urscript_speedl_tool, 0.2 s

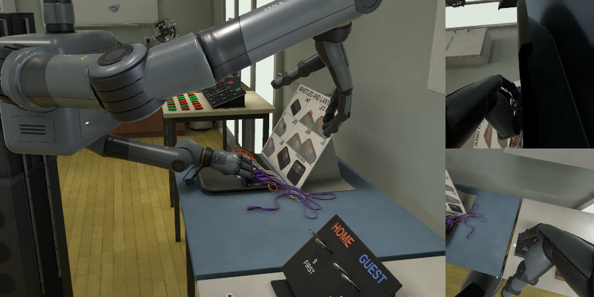R 145 172 824, -57 75 35, 79 61 0, 96, tips 17 -13 122, 29 106 123, 6 107 125, -18 107 121. L 83 528 1397, 76 50 42, -61 30 74, 0, tips 16 -33 108, 25 -54 109, 6 -44 68, -13 -42 61. Base. Camera 558, 0 30 95, 100 1 0

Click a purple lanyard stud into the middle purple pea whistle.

speedl(in_tool([0.000, 0.000, 0.000, 0.00, 0.00, 0.00]), a=5) # right
rq_move(0) # right
set_thumb([0.000, 0.000, 0.000]) # right
set_index([0.000, 0.000, 0.000]) # right
set_middle([0.000, 0.000, 0.000]) # right
set_ring([0.000, 0.000, 0.000]) # right
speedl(in_tool([0.005, 0.004, -0.002, 0.00, 0.00, 0.00]), a=5) # left
rq_move(255) # left
set_thumb([0.000, 0.000, 0.000]) # left
set_index([0.000, 0.000, 0.000]) # left
set_middle([0.000, 0.000, 0.000]) # left
set_ring([0.000, 0.000, 0.000]) # left
set_base([0.000, 0.000, 0.00])
